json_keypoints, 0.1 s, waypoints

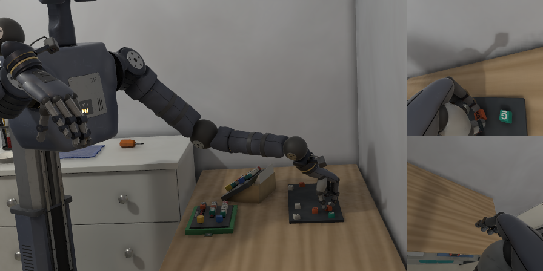R 436 -427 442, 0 0 -100, 100 0 0, 96, tips 15 -12 123, 21 106 124, 4 106 125, -13 107 122, -28 104 102. L 602 496 32, 0 0 -100, -51 -86 0, 4, tips 15 -33 125, 16 -61 126, 6 -44 72, -10 -40 63, -22 -39 57. Base. Camera 1296 -1282 675, -53 83 -21, 85 52 -7
{"right": {"points": [436.3, -427.5, 561.7, 378.2, -427.5, 441.7, 494.2, -427.5, 441.7], "thumb": [14.9, -12.0, 123.1], "index": [21.1, 105.6, 124.2], "middle": [3.9, 106.3, 125.3], "ring": [-12.6, 106.7, 121.6], "little": [-28.2, 104.4, 102.2]}, "left": {"points": [601.7, 496.6, 151.6, 595.4, 485.7, 31.7, 607.7, 506.6, 31.6], "thumb": [14.8, -32.8, 124.7], "index": [15.5, -60.6, 125.8], "middle": [6.5, -43.6, 71.5], "ring": [-9.5, -40.4, 63.4], "little": [-21.5, -39.3, 57.1]}, "base": [0.0, 0.0, 0.000]}

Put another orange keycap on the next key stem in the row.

{"right": {"points": [435.8, -427.8, 561.7, 377.7, -427.8, 441.8, 493.7, -427.8, 441.7]}, "left": {"points": [590.6, 492.6, 177.7, 584.3, 484.2, 57.7, 596.4, 500.2, 57.7], "thumb": [15.1, -39.0, 123.8], "index": [16.4, -55.5, 124.9], "middle": [6.5, -43.5, 70.0], "ring": [-9.6, -40.4, 61.9], "little": [-21.4, -39.2, 57.0]}, "base": [0.3, 0.0, 0.001]}
